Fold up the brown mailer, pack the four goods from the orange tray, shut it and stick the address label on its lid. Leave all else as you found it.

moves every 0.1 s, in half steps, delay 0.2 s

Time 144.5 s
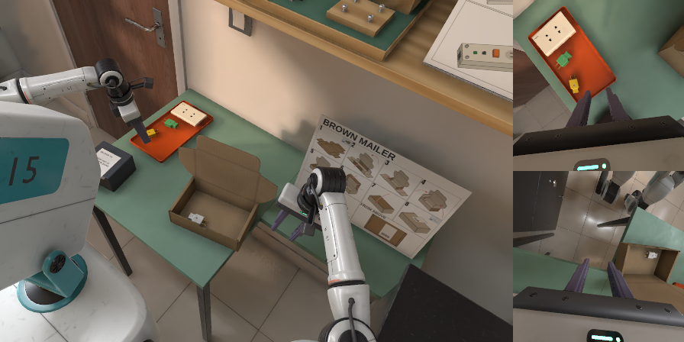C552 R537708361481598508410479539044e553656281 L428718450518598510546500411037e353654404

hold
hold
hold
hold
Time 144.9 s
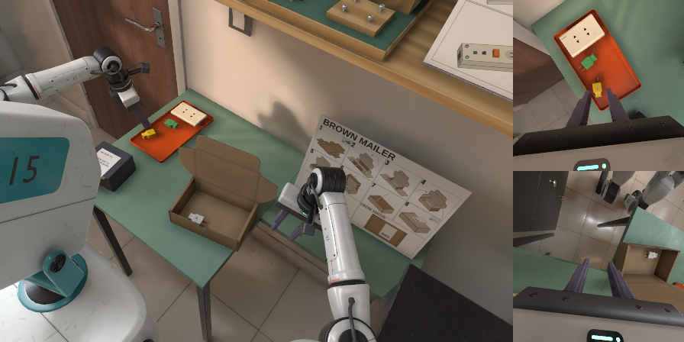C552 R537708361481598508410479539044e553656281 L425720466521597512551500414037e357656406

hold
L504526508
L507552516
L510558516
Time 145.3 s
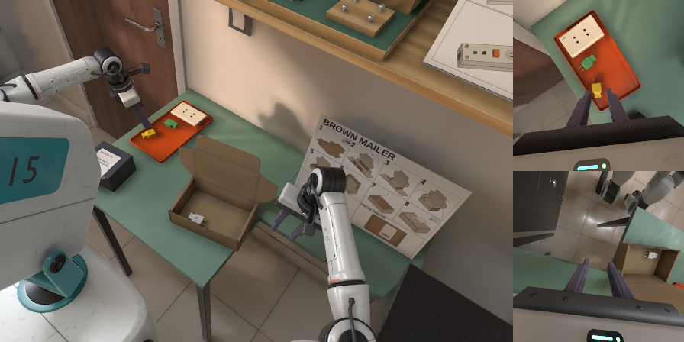C552 R537708361481598508410479539044e553656281 L425720466521597513551500414037e357656406

L511550509e515508504
L509538505e509508502
L507524504e504510501
L502514501e503502500
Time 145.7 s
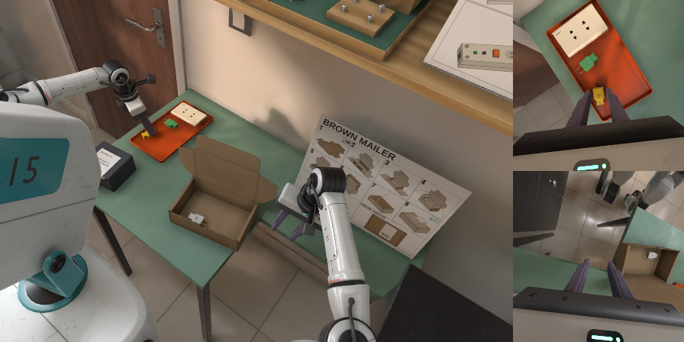C552 R537708361481598508410479539044e553656281 L427732468520597512551500414037e361659407

Re500500497
L502498501
L502498501501500498463
hold
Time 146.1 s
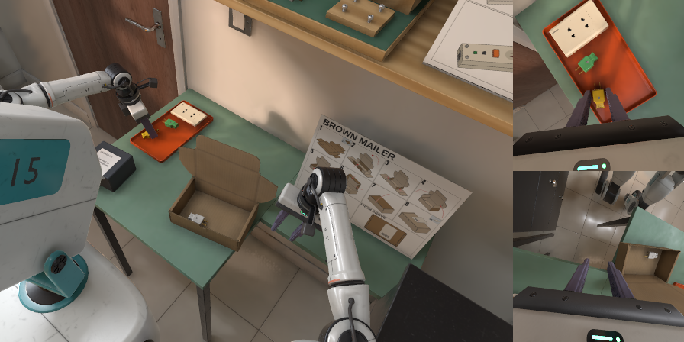C552 R537707361481598508410479539044e553656281 L428735469520597512551500414037e362660407

hold
hold
hold
hold
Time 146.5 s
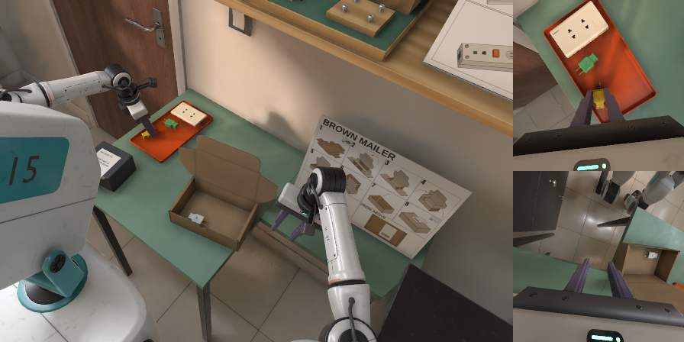C552 R537708361481598508410479539044e553655281 L428735469521597513551500414027e362659407

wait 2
L500474494
L502448486
L509440458497504500500
L517448428497508500500
L524454407499510502500
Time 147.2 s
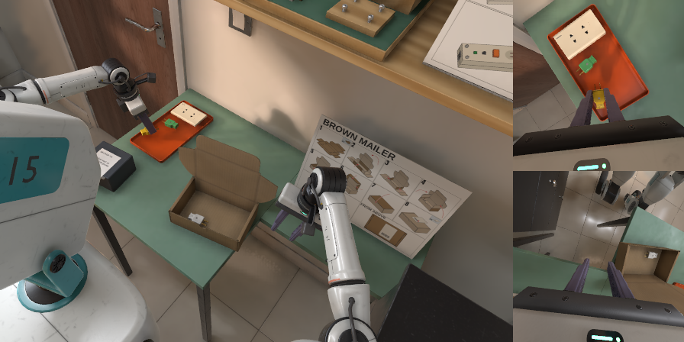C552 R537708361481598508410479539044e553655281 L428727466521597513551500414027e360657407

L527458397499512502500
L529462391497512500500
L529462391497512500500
L529462391497512500500
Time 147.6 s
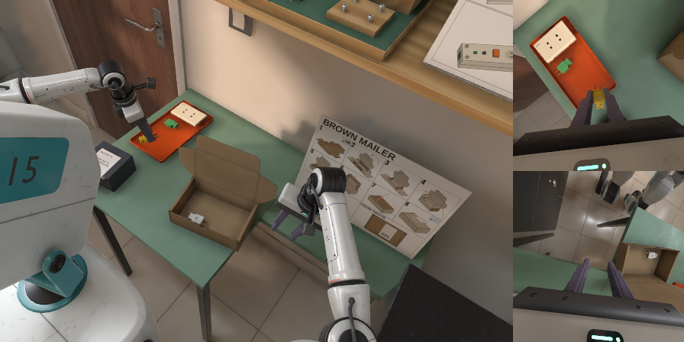C552 R537708361481598508410479539044e553655281 L433717446521597511544501410027e353654404

L531462390497514500500
L532464391497514500500
L538468393497516500500
L557480402496524499500
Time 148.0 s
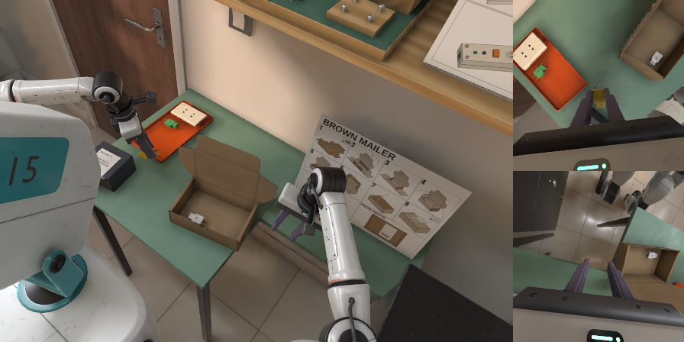C552 R537708361481598508410479539044e553655281 L440709422522597509535500406027e351651402

L578494414497530500500e568474519
L592506426497534500500e588476520
L598512434497538500500e597490519
L601514436497538497500e602496513
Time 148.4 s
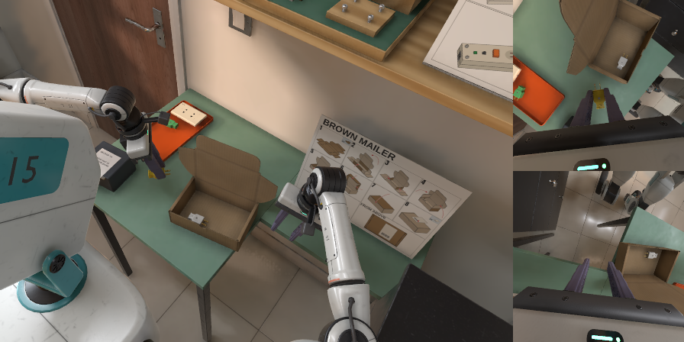C552 R537708361481598508410479539044e553655281 L453705401523597503516499401027e361646405

L600514438497538497500e603498506
L598514437498538499500e606502498
L598518437498538499500e607508491
L595528444500536497500e598516486
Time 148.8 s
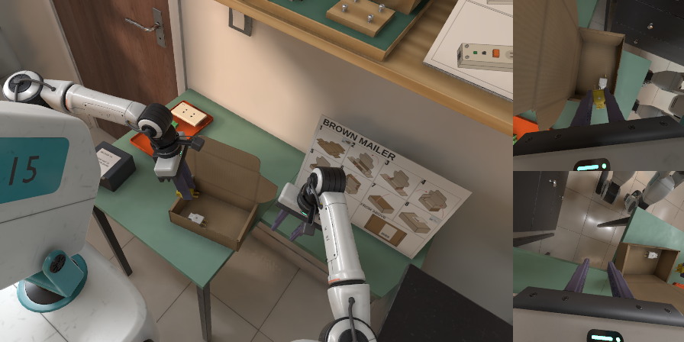C552 R537708361481598508410479539044e553655281 L475708386522597494487497401027e384644407

L584542453500530497500
L556564474500518497500
L531580495500508497500
L513576506
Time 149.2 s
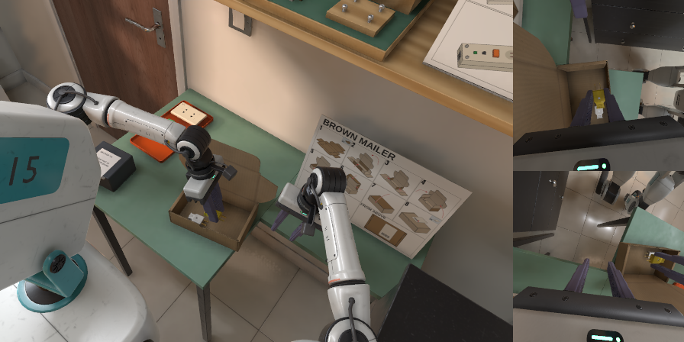C552 R537708361481598508410479539044e553655281 L494716374520597488463496407027e407647404

L506562505
L502548504500500500500
L500538503500500500510
L499522502500500500507
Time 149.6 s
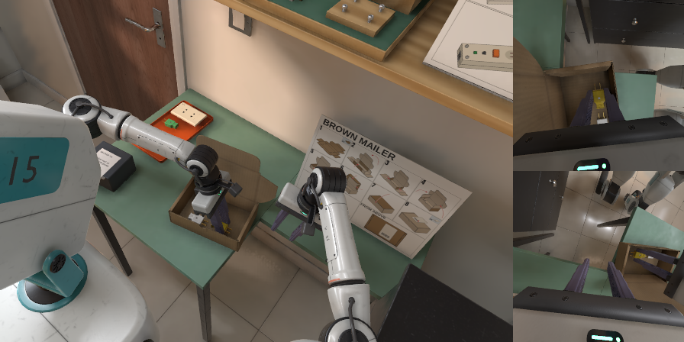C552 R537708361481598508410479539044e553655281 L497731374521597487461497408027e412656403

hold
hold
hold
hold
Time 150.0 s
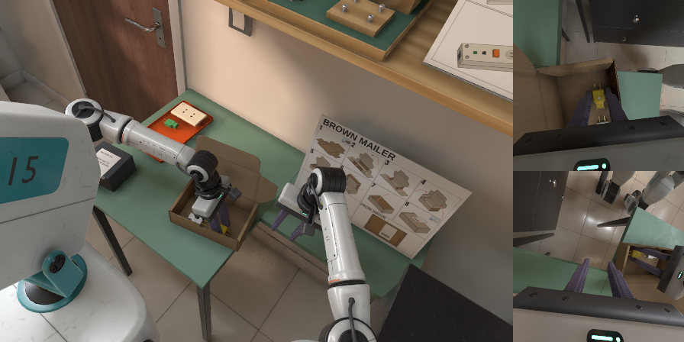C552 R537708361481598508410479539044e553655281 L497735375521597487461496408034e412659404

L497458500
L493418499500498500540
L482400500500496500540
L465406507501494498540e461446503
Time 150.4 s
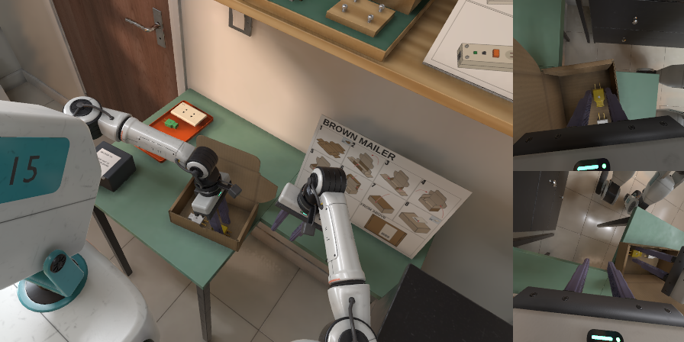C552 R537708361481598508410479539044e553655281 L497729375521597487461497408034e411657404

L435438527501482496540
L408472543502470494540
L395494552504464493540
L394500554504464493540
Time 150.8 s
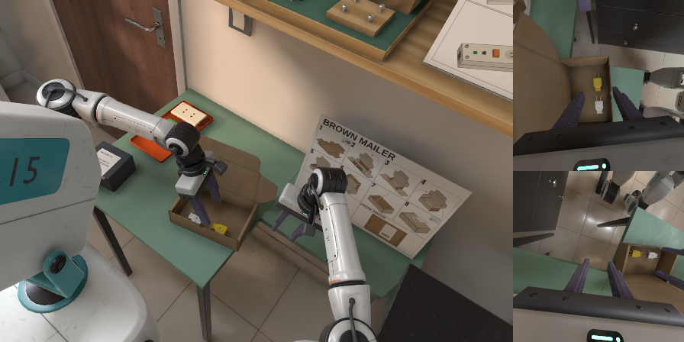C552 R537708360481598508410479539044e553655281 L486713379525596491471499404074e401647405

L394502554502464494540
L394502554502462494524e371510482
L394502554504462493500
L398502555504464493500
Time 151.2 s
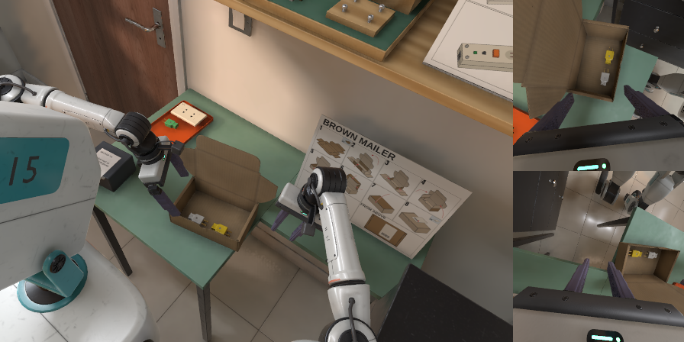C552 R537708361481598508410479539044e553655281 L463712391532595502499502400128e372648407

L412504570502464494500
L432506586502462494500
L469510602504466495500
L502510612504470495500
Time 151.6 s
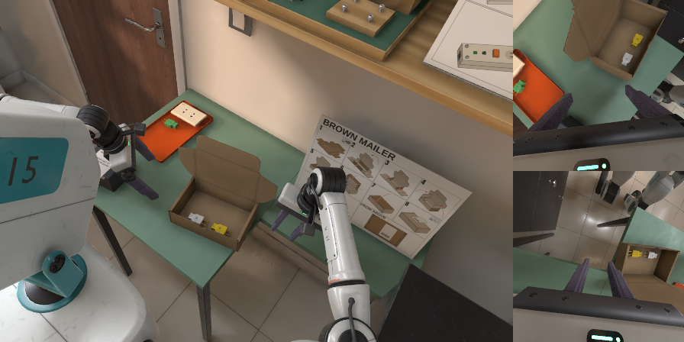C552 R537708361481598508410479539044e553655281 L442713405536592513527503404128e345654400

L518510618504470495500e530496517
L521510617505472494500e534492519
L521510617505472494500e540494521
L521510617504472493500e544498522
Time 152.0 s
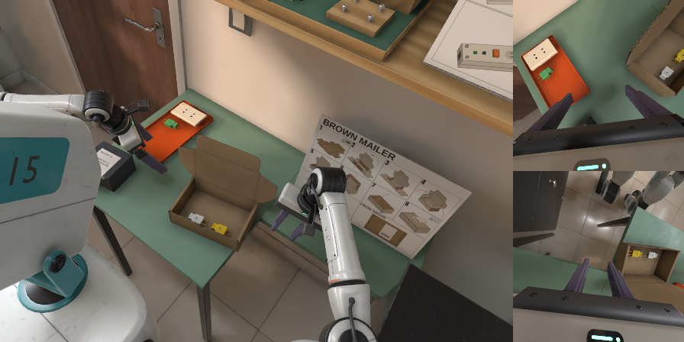C552 R537708361481598508410479539044e553655281 L442715430536590524549503413128e344656400

L524510617504472493500e553502524
L524510617505472494500e559500524
L524508617505472494500
L522508619506472492500
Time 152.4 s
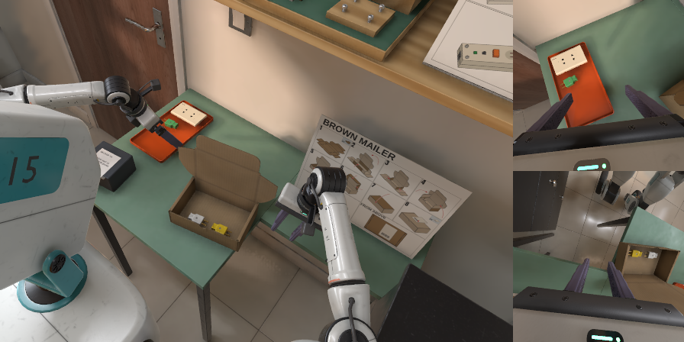C552 R537708361481598508410479539044e553655281 L447718456534588533567502426128e354656404

L524510617506472492500
L523508609505474494500
L517504567504484495500
L509500523
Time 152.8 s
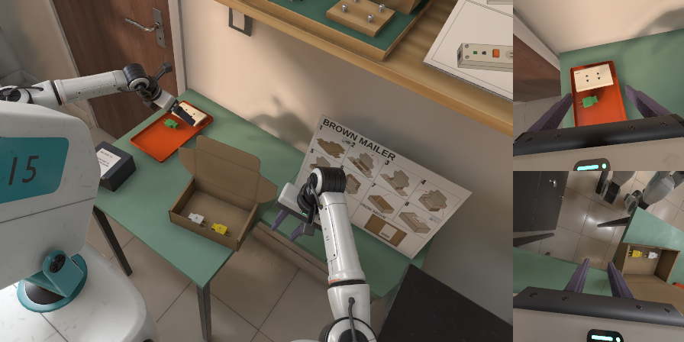C552 R537708361481598508410479539044e553655281 L452720482530586542581500442128e369657409

hold
L503498500
hold
hold
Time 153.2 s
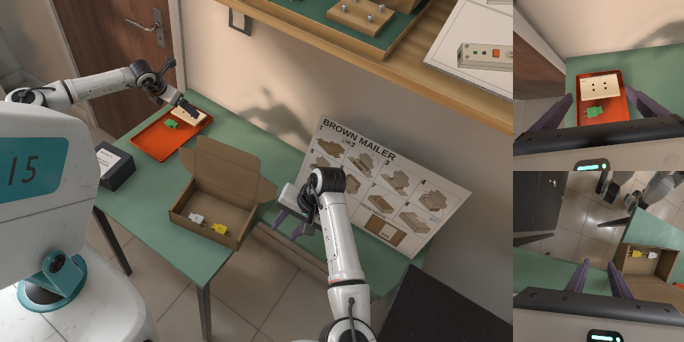C552 R537708361481598508410479539044e553655281 L453720487529585544584500445128e376658410

hold
L503498500
hold
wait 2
L508524512500500500495
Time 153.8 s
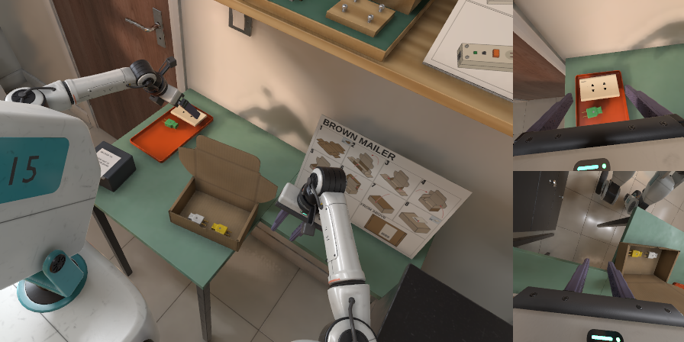C552 R537708361481598508410479539044e553655281 L453720487529585544584500445128e376658410

L517546523
L519552524
L515542523
L510532519
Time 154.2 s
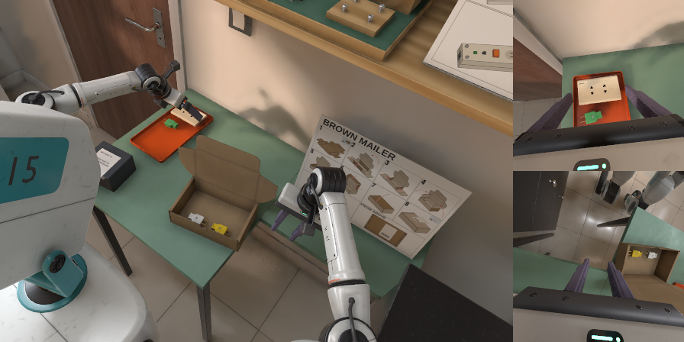C552 R537708361481598508410479539044e553655281 L456726490529585544584499445128e380661410

L508524512
L505512507
L500504503
hold
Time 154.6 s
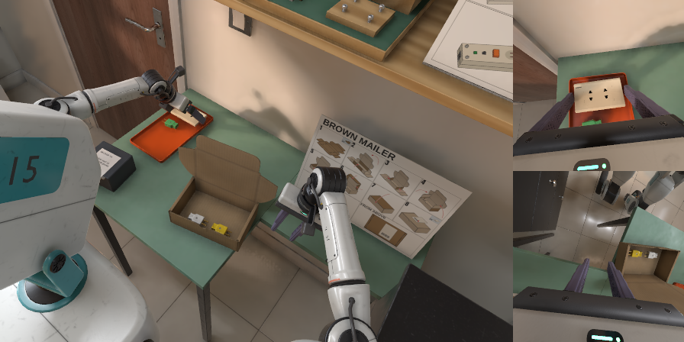C552 R537708361481598508410479539044e553655281 L458733494529585544584500445123e387666410

L500500500502500501460
L500500500502500501460
L501498498500500500460
hold
L500500500
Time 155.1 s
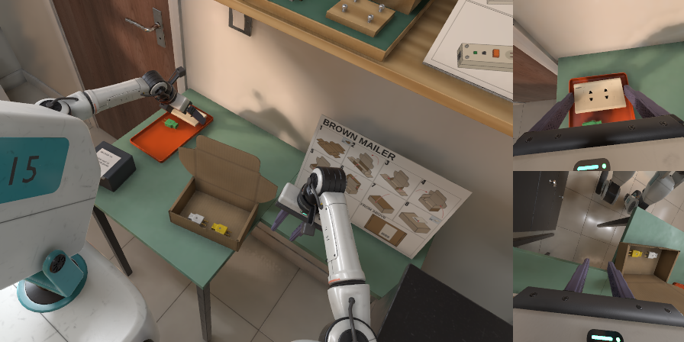C552 R537708361481598508410479539044e553655281 L458733494529585545584500445123e387666410

L499500502500500500490
L500500500500500500490
L500500500500500500490
hold
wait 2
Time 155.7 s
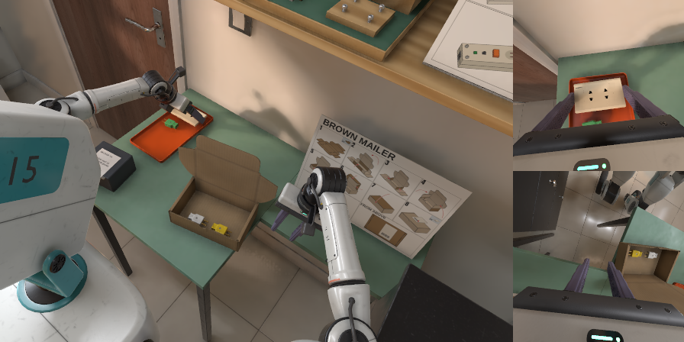C552 R537708361481598508410479539044e553655281 L458733494529585544584500445116e387666410

hold
L500472494
L496446483
L486442451500498500500
L478456418e420456495
L473466396
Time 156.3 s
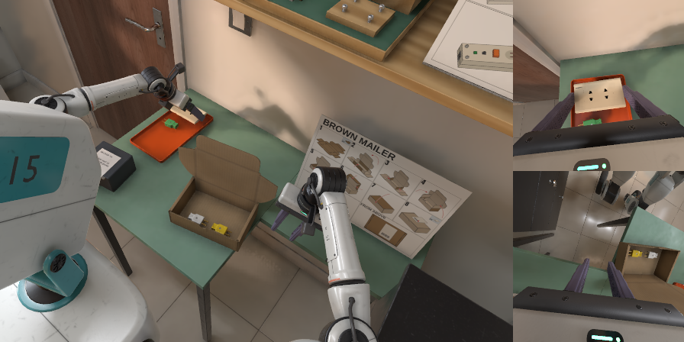C552 R537708361481598508410479539044e553655281 L458727492529585545584500445116e385663410

L471470386497498500500
L471472383
L472474382
L472474382497498500500
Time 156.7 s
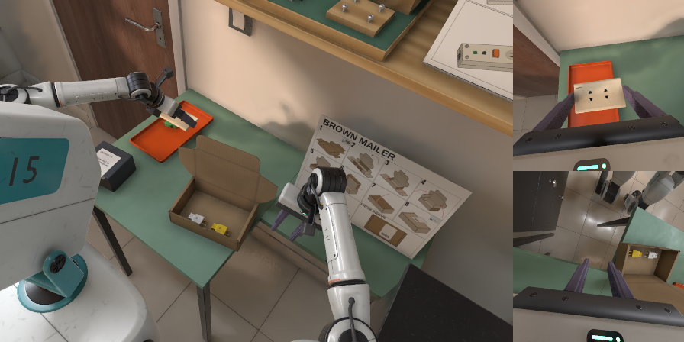C552 R537708361481598508410479539044e553655281 L452718471528584546585500447116e366655408

L472472382
L470472380499498502500e459488481
L471472383499498502500e466482481
L471474383
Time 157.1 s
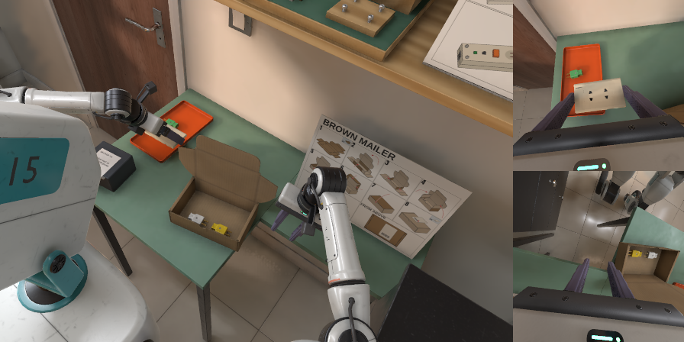C552 R537708361481598508410479539044e553655281 L445712445528584546585500448116e352653403

L478476384497498500500
L510482393499496502500
L549490405499494502500
L585500428499494502500e632452533
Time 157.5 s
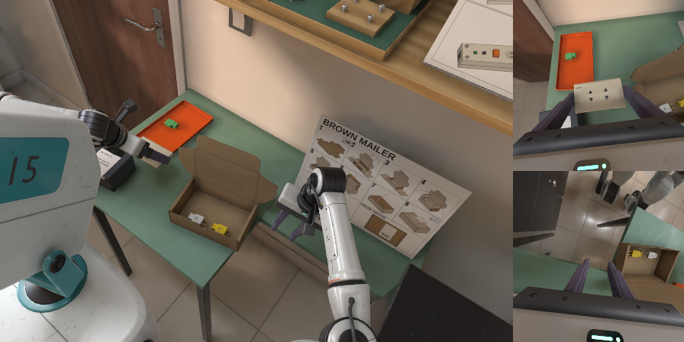C552 R537708361481598508410479539044e553655281 L439706420528584546586500449116e346651400

L607508449499494502500e650456525
L614510458498494499500e653472509
L616510459498494499500e644484497
L617510458498494499500e641492483
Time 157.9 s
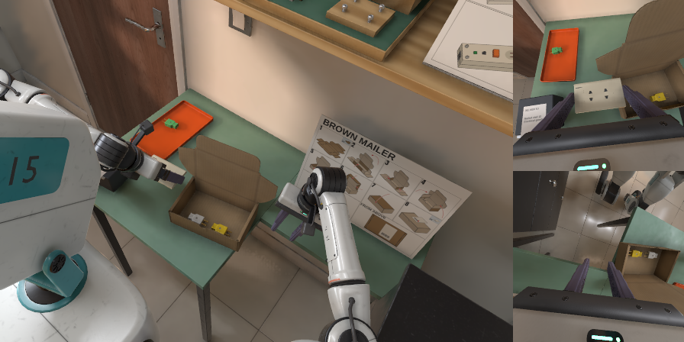C552 R537708361481598508410479539044e553655281 L455705403524585547588501453116e373641406

L616512459500494497500e631500472
L612522464500494497500e621512466
L602536469500494497500e606524464
L573560486e573536476
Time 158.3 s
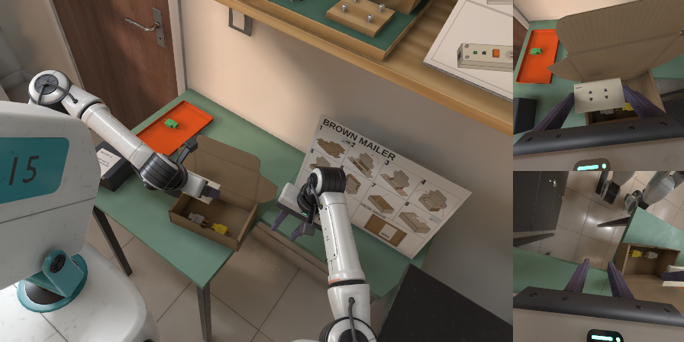C552 R537708361481598508410479539044e553655281 L480708394521585548591501459116e404639402

L540578502
L518576510
L508566509
L503554505
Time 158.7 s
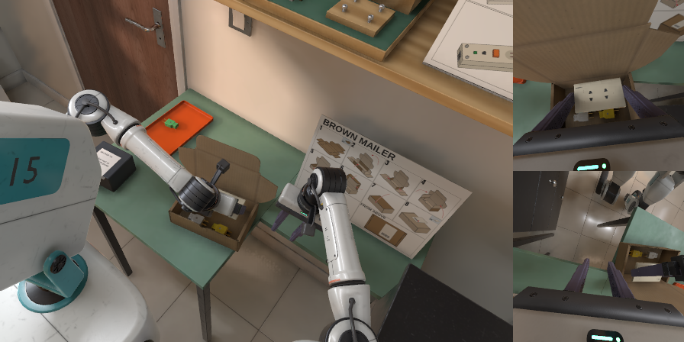C552 R537708361481598508410479539044e553655281 L497721389520585549592500462116e422646396

L502542504500500500510
L500522503500500500506
hold
hold
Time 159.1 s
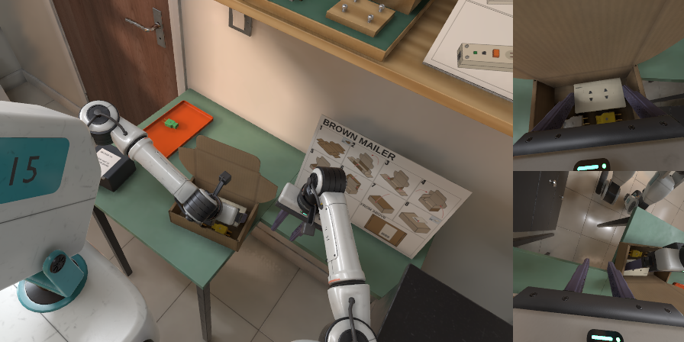C552 R537708361481598508410479539044e553655281 L498733391520585549592500461116e424653396

hold
hold
hold
hold
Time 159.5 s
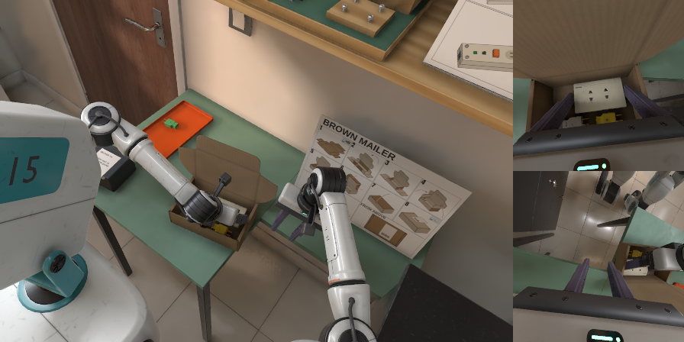C552 R537708361481598508410479539044e553655281 L498734391521585549592500461122e424654397

hold
hold
L497502500
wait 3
L497460495
L491418492500500500460
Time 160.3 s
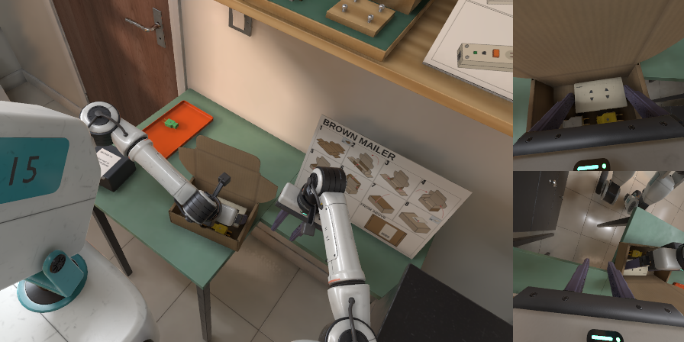C552 R537708361481598508410479539044e553655281 L498734391521585549592500461122e424654397

L474402496500496500460
L454412505500492500460e457446508
L427446524498486499500e432460521
L403480541497480497500
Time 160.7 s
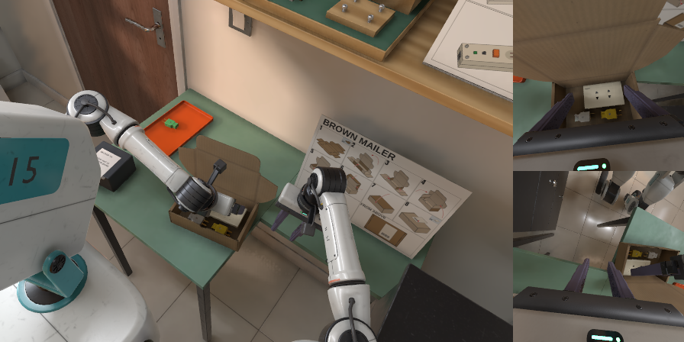C552 R537708361481598508410479539044e553655281 L494717390520585549593499463122e420646397

L389498550497476497460
L389500550498476496460
L390502549498476496460
L389502550497476497500e394506510
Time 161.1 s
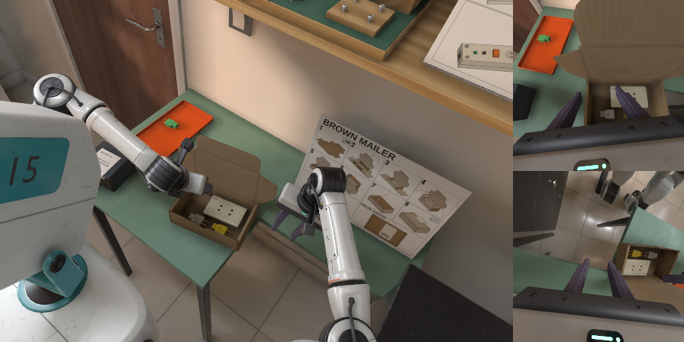C552 R537708361481598508410479539044e553655281 L472712399515585550597496477082e402641403

L392502553497474497500e392508503
L400502559495472496500e396516496
L429508581495464496500e427520496
L463512602495456493500e472518499
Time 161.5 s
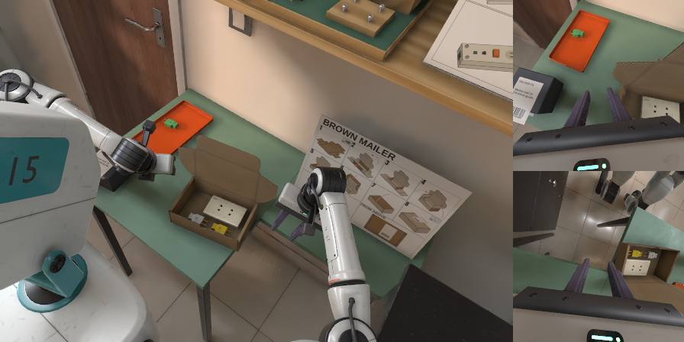C552 R537708361481598508410479539044e553655281 L448713411509586550600492496042e377643407

L488514613495452493500
L499514615495450493500
L505514617495450490500
L508514617496452489500
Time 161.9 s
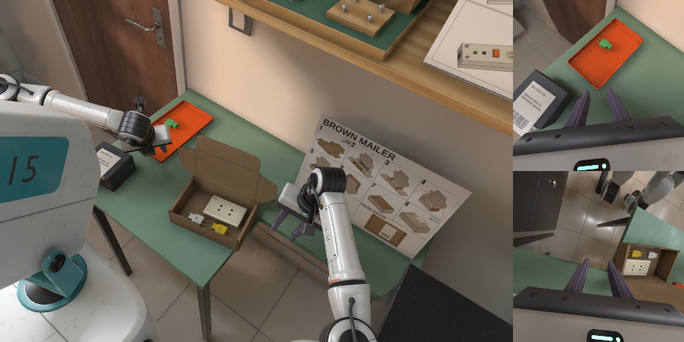C552 R537708361481598508410479539044e553655281 L441715434497588547595488529042e368647407

L507514616498452490500
L506514613496454492500
L508512599496460492500
L508508583498466493500
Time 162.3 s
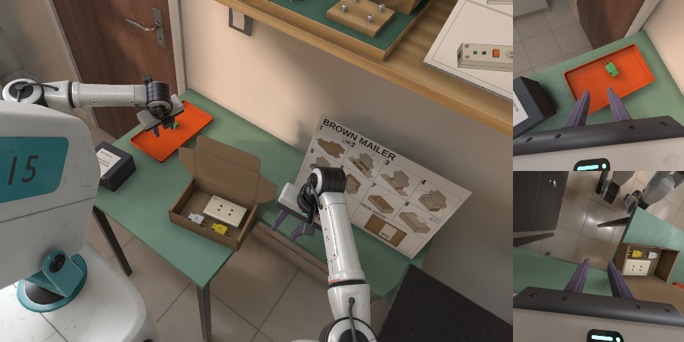C552 R537708361481598508410479539044e553655281 L442719459486591539576484563042e378651409

L507506572500470494500
L507504548501482496500
hold
L506500502503500500500
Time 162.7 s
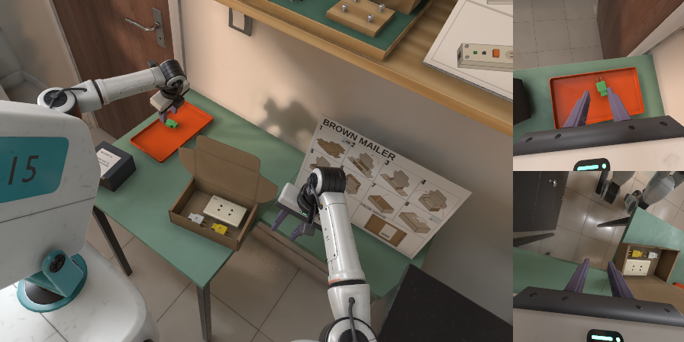C552 R537708361481598508410479539044e553655281 L442721477481593532557484581042e396655408

hold
hold
hold
hold
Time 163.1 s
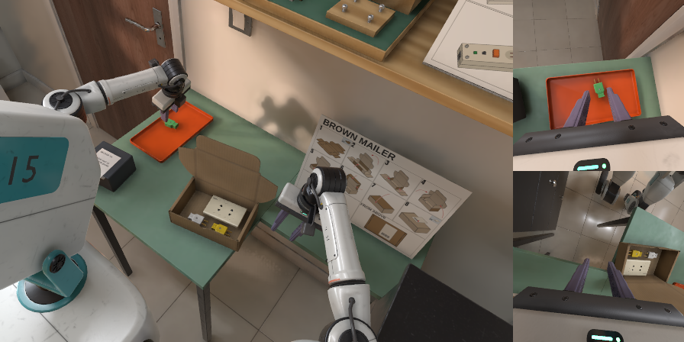C552 R537708361481598508410479539044e553655281 L443721478481593533556483581042e398656408

L494526508500502500500
L490550515
L487556518500502500500
L491546516
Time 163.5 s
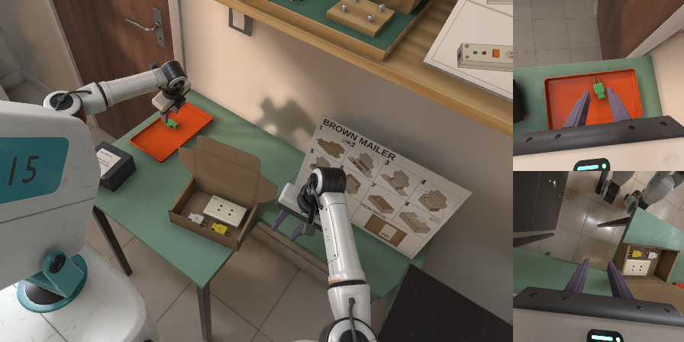C552 R537708361481598508410479539044e553655281 L442725479481593533557483580042e398657408

L494534513
L495526509
L498514506
hold
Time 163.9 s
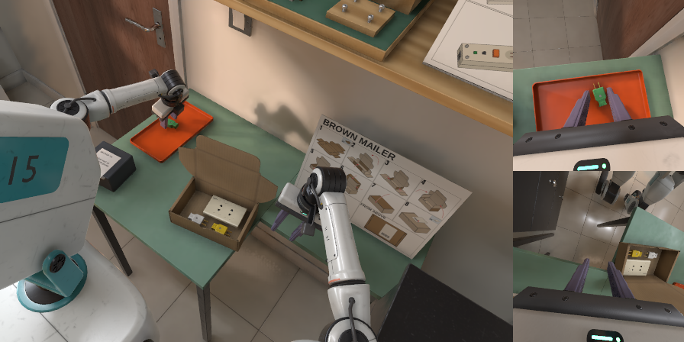C552 R537708361481598508410479539044e553655281 L441734482481593533558483580042e399663408

hold
L501498498500500500460
L500498500500500500460
L500500500500500500460
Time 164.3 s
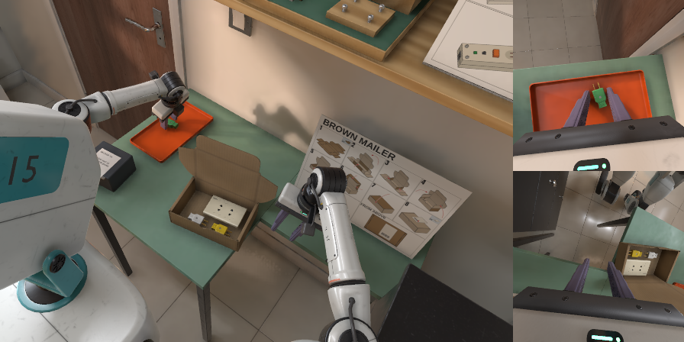C552 R537708361481598508410479539044e553655281 L440735482481593533558483580042e400664408

hold
L500500500500500500467
hold
hold
hold
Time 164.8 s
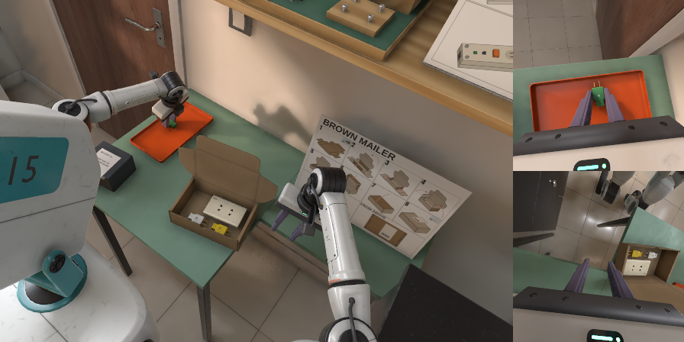C552 R537708361481598508410479539044e553655281 L440735482481593533558483580027e400664408

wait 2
L500474494
L499448483500504500500
L501446456500512500500
L501458428500518503500e432458505
L504468403498522506500
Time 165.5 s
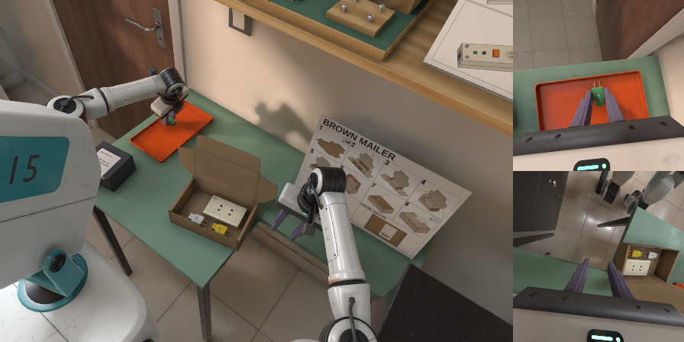C552 R537708361481598508410479539044e553655281 L440729481482592534559483579027e397661408

L505472386498528506500
L506472379498530506500
L504474378496530507500
L506474379496530507500
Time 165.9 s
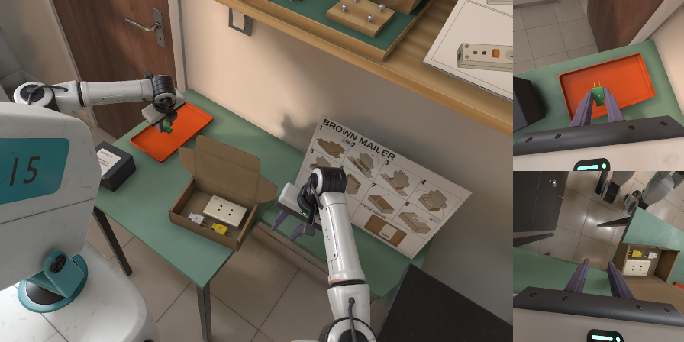C552 R537708361481598508410479539044e553655281 L441721461486592538572483567027e381653409

L507474377498530506500
L507474377498530506500e492474494
L507474377499532507500e505472494
L523478383498538509500e528472495
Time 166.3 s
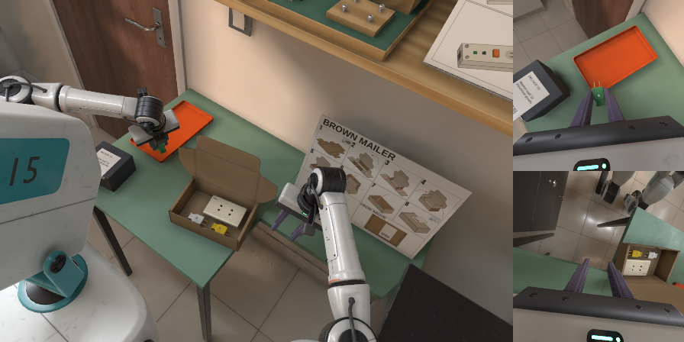C552 R537708361481598508410479539044e553655281 L442715434491591540586487549027e373649408

L548482394497548510500
L577492419498556512500
L603504443500564513500
L616516459500566513500
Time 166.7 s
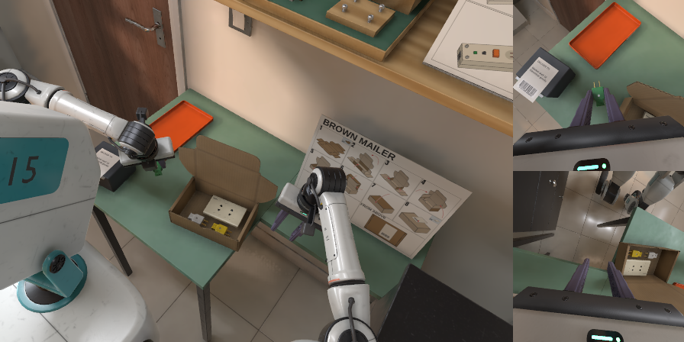C552 R537708361481598508410479539044e553655281 L447710409498591542597492521027e378642407

L615526467499564510500
L585550480499548507500e556520495
L546576495499526502500e533534502
L520584504498512499500e516540506
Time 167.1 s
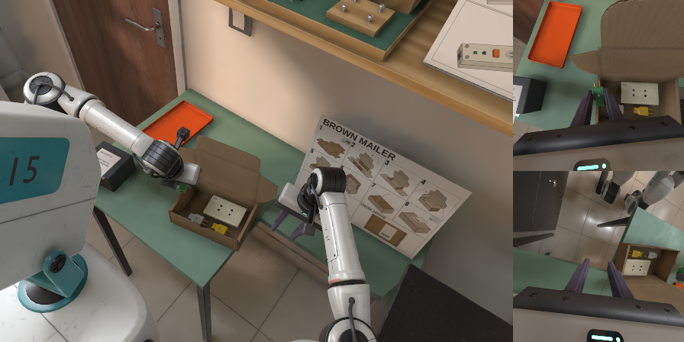C552 R537708361481598508410479539044e553655281 L470713399509591540596503473027e398643405

L505574507
L500558506
L500546503500500500510
L500528500500500500507
